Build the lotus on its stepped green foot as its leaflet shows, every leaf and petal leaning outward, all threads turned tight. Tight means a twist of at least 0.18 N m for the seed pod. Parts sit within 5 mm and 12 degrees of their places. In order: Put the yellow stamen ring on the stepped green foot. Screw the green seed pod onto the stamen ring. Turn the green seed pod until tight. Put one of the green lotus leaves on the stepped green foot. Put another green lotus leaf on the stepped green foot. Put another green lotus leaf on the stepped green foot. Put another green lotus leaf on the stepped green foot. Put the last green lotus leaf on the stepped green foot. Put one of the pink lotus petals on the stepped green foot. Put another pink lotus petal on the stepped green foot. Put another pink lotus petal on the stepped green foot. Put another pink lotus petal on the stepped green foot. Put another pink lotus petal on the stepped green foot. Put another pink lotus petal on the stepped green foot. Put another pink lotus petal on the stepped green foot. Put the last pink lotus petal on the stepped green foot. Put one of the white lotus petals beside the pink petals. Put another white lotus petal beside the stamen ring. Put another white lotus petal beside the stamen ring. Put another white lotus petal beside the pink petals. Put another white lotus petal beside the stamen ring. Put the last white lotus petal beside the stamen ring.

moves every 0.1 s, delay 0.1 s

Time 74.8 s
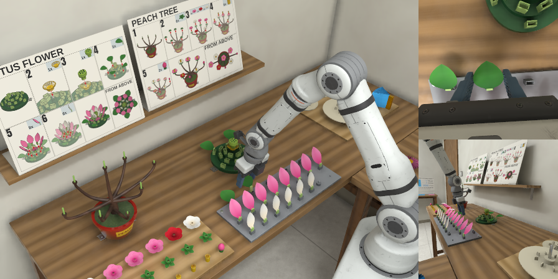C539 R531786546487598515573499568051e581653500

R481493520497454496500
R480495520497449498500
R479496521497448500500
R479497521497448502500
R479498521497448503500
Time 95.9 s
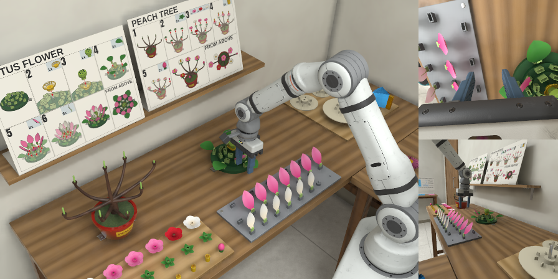C539 R531775549499600495440503580047e582653502

R503501466503556503500
R503502466502556504500
R503505466501556505500
R502507467501554505500
R502512474501543505500
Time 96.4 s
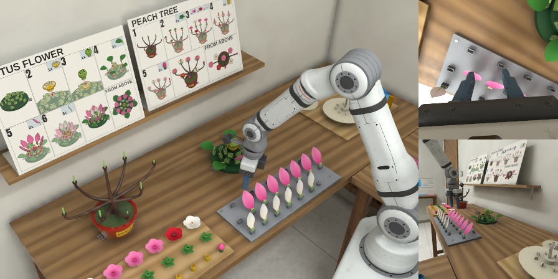C539 R532775530493600506540497591047e585646490

R501515484500529504500
R501512493500514502500
hold
R500500499500501500500
hold
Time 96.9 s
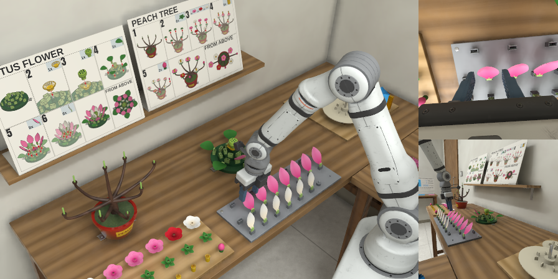C539 R532781523492599511576500565047e584646487

R500500500
R500504500
R499510501500500501500
R498515502
R499516502
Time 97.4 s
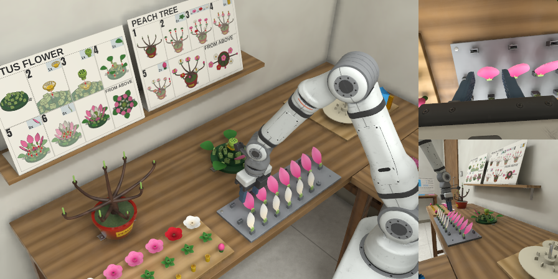C539 R532782523491599510576500565047e582647488

R499512501
hold
hold
hold
hold
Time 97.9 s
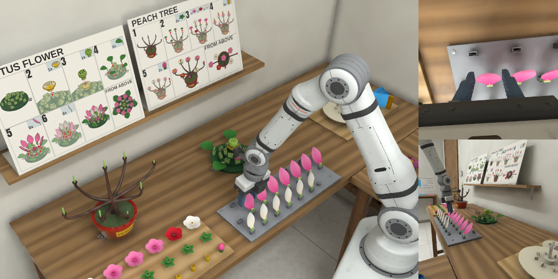C539 R532787523491599510576500565047e579650490

R500500500500500500497
hold
hold
R500500500500500500497
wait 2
R500498500
R500490501
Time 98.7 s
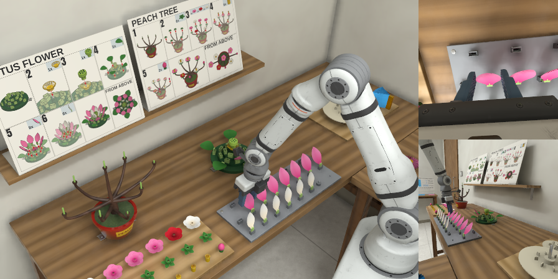C539 R532787523491599510576500565043e579650490

R499479503500498500500
R497468510500489499500
R494462518499479498500
R489464530498466497500
R486471538498456497500
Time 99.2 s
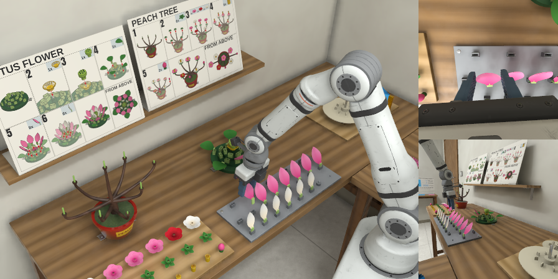C539 R531778526491599510570500571043e585646488

R484480544497449498500
R484485545497447500500
R485491545498447501500
R485496545498447503500
R484502545498447504500
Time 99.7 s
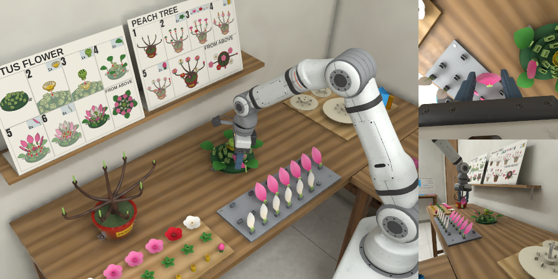C539 R523766548491600496490503599043e584651499

R484507546498447505500
R486517542498451506500
R487526537498457506500
R492529525499471505500
R495526513500485503500
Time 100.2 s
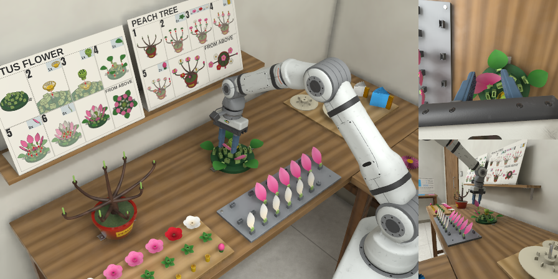C539 R516771569492598484419503558043e575668517

R499516503501495501500
hold
hold
hold
hold
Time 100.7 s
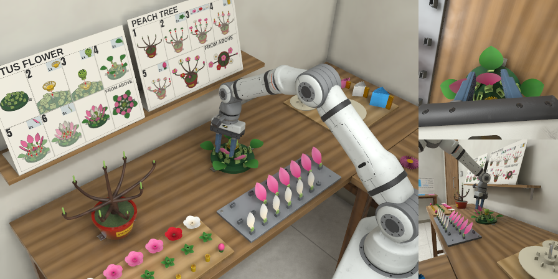C539 R515779572492598483411501546043e573674521

R500501499
R499503498499501500500
R499506498
R500509500
R501511501
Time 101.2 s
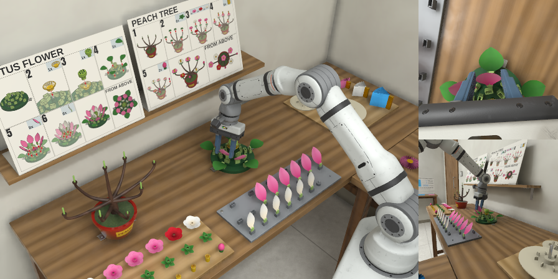C539 R514780572492598482412501547043e573675522

R501511501
R500507501
hold
hold
R500500500500500500504
hold
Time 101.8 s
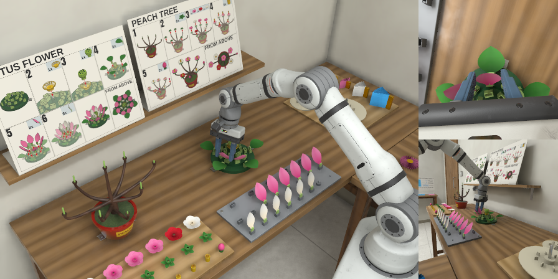C539 R515784572492598482412501547043e572677523

hold
hold
R501500500
hold
hold
hold
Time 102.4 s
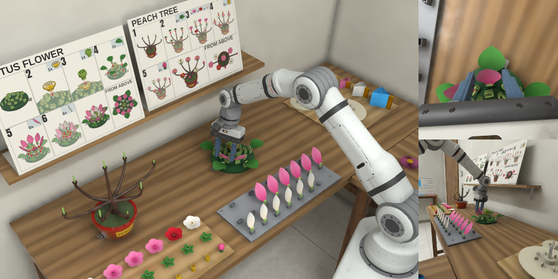C539 R515784572492598482412501547047e572677523

R500489501
R502478500500502499500
R508470491501513498500
R515473479502527496500
R522480468503542494500
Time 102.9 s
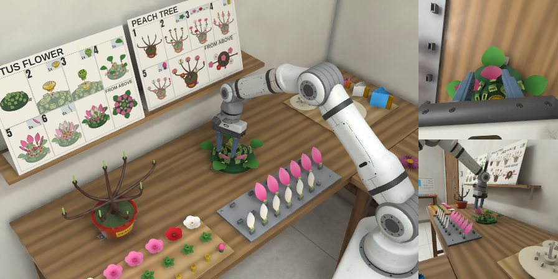C539 R516777571492598483415502552047e574673521

R527490462503552493500
R529499458502556494500
R529503458502557496500
R529506458503558498500
R529508459503558499500
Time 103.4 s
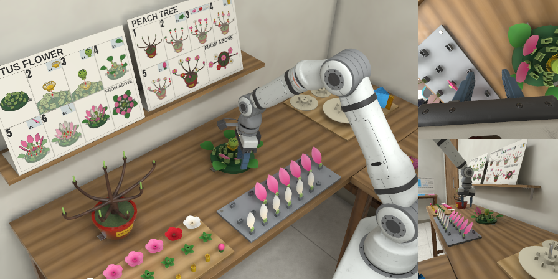C539 R530773551491600497493503600047e584654505

R528510459502556500500
R526512462502552502500
R521514470502542502500
R515515480501529502500
R507511490500516501500
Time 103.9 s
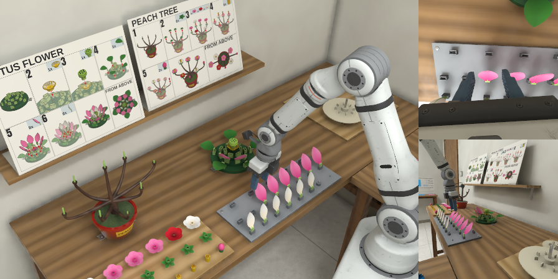C539 R542779533491599510570499571047e590645492

hold
hold
hold
hold
R500506501
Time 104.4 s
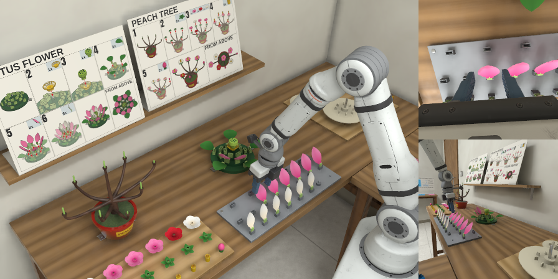C539 R543781531491599510576500564047e589645492

R499513502
R499517503
R498514503
R500509501
hold
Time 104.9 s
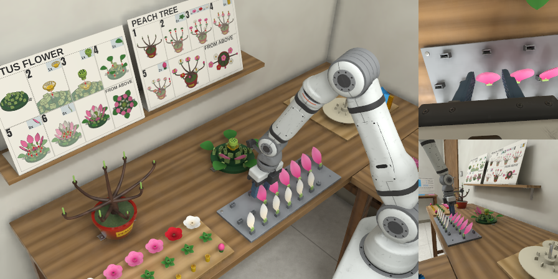C539 R543787532491599510576500565047e585648495

hold
R500499500
hold
hold
R500500500501500500497
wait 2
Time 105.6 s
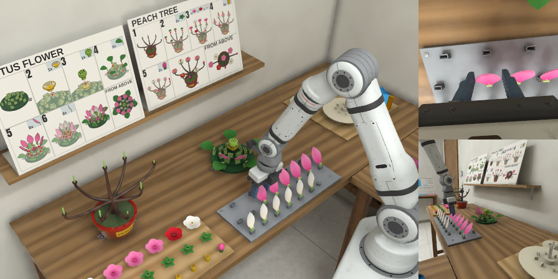C539 R543787533491599511576500565047e585649495

R500500500500500500497
hold
R500500500500500500497
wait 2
R500498500
R500490501
R498481503500498500500
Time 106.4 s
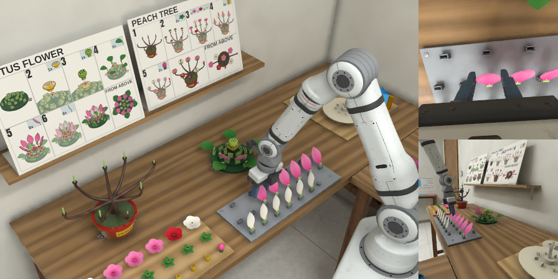C539 R543787532491599511576499565043e585649495

R492474511499493500500
R484472520499486500500
R475472533499479500500
R470473541499473500500
R467476546499469501500
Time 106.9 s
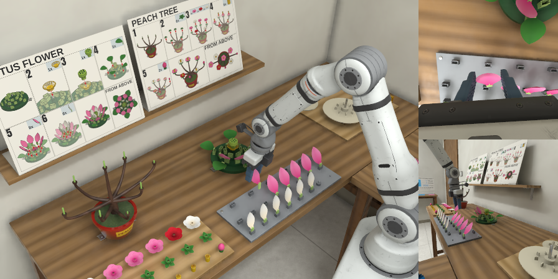C539 R537775540490599508564500577043e589646494

R465480548499467501500
R463484549500466502500
R463488550501466502500
R463495550501466503500
R464503549501467504500
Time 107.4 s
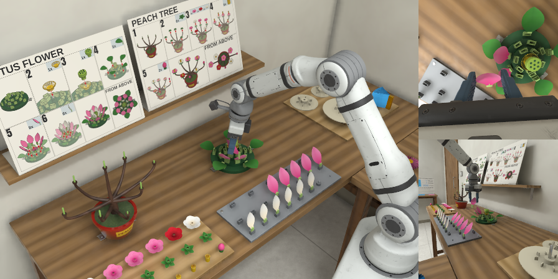C539 R518765566486599499508502600043e582656507

R469518543501472504500
R476529533501478503500
R485532519501487502500
R493527509
R499515502501499501500
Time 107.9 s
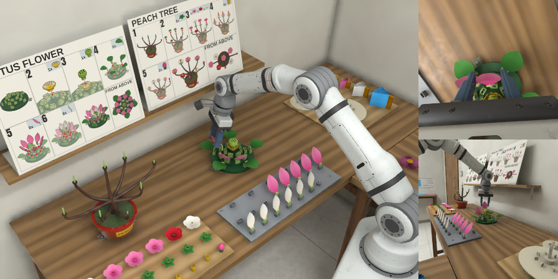C539 R506776583483598493470501595043e572677523

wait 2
R500499500
hold
R499501500501500500500
R498502500501499501500
R498505499501499501500
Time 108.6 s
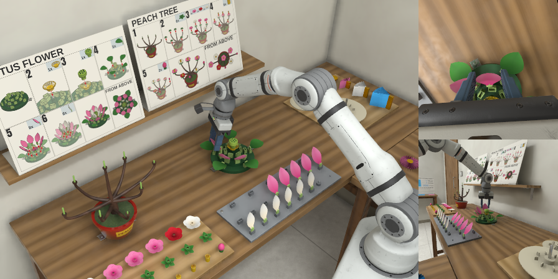C539 R506779583482598494470500595043e571679524

R499508500
R500510500
R501511501
R502510500
hold
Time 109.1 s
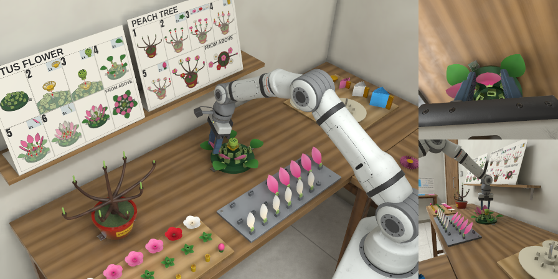C539 R505783583482598495469499595043e570680524

R500501500
hold
hold
R500500500500500500504
hold
hold
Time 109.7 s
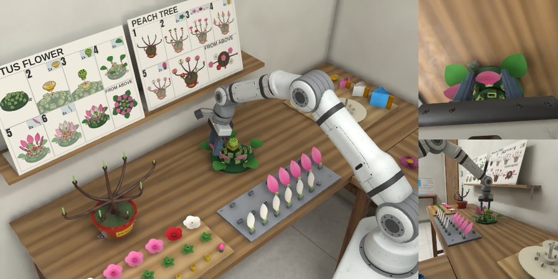C539 R505784583482598495469499595047e570681525

R500500500
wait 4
R501489500
R504478499500501500500
R512471492500507499500
R522473482499514498500
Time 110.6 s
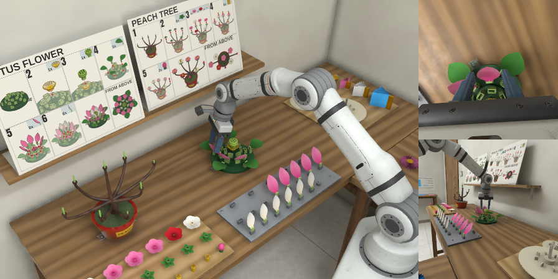C539 R506779583481598495470499595047e571679524

R535480469499524497500
R546489460499532497500
R552497454499536496500
R553502453499537497500
R553506454499537497500
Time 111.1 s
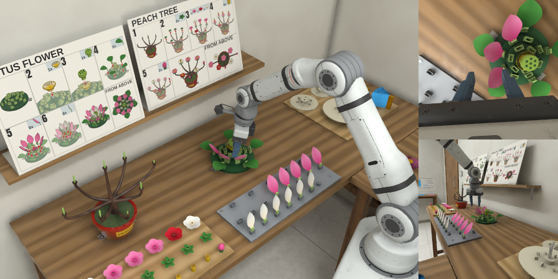C539 R526772566485599502518500598047e582659511

R553509454499536498500
R550512456500534499500
R546513460500532499500
R534514470500524499500
R522514482500516500500
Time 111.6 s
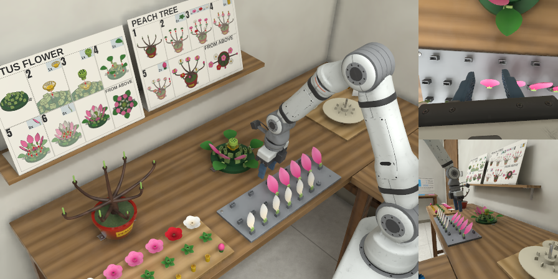C539 R550777544490599510570500572047e594646497

R510510492
hold
hold
hold
hold
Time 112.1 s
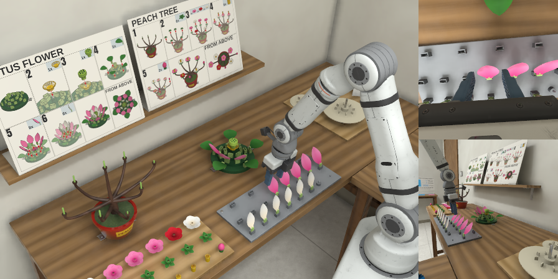C539 R554781541491599511576500565047e595645496

R499507501
R499513502
R498517502499501500500
R498515502
R499509501
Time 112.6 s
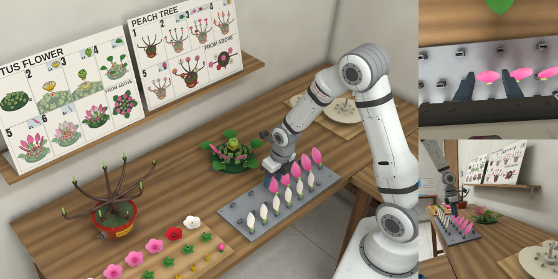C539 R554785542491599510576500565047e592647499

R500504500
hold
hold
hold
R500499500500500500497
hold
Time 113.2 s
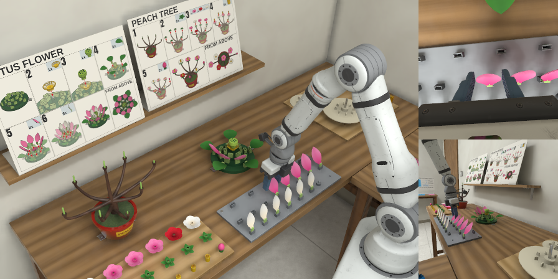C539 R554787542491599510576500565047e591648500

R500500500500500500497
R500500500500500500497
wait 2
R500495500
R500486501
R495477507501498500500
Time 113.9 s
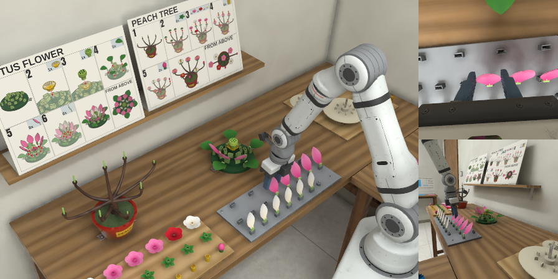C539 R553786542491599510576500565043e591648500

R487472516501496501500
R476471527500495501500
R469471536500493501500
R464472543500492501500
R461474546501491501500
